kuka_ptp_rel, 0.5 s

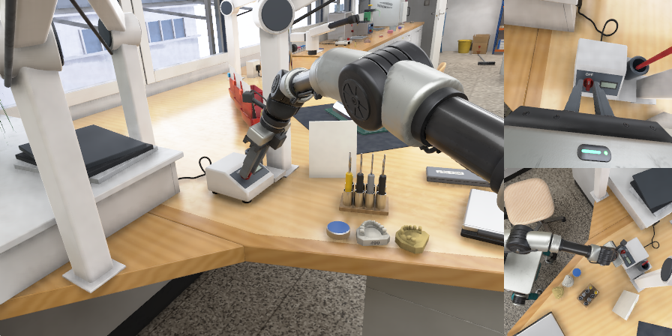R joints -13 70 -17 38 41 51 -51, 812 189 87, 38 34 -86, 66 -75 0, 25. Torso joints 259. Camera -86 342 510, 89 -16 -42, -21 -98 -7

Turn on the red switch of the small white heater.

PTP_REL {A1 0.00, A2 0.19, A3 -0.03, A4 -0.38, A5 -0.17, A6 0.24, A7 0.21}
GRIP(17.4)
